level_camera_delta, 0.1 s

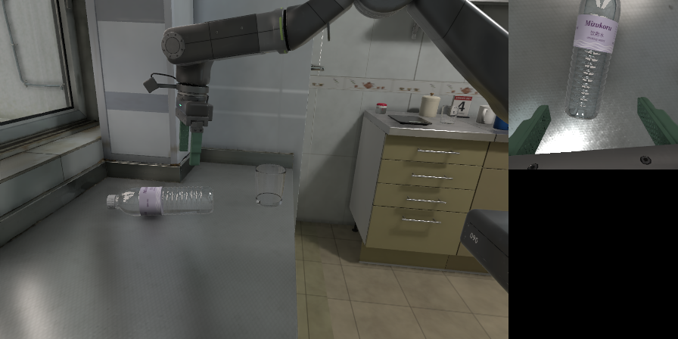R -141 215 705, -8 100 -2, -41 -1 91, 96. Camera 362, 1 33 94, 100 -4 0

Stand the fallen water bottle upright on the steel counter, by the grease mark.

R477513492499519501500
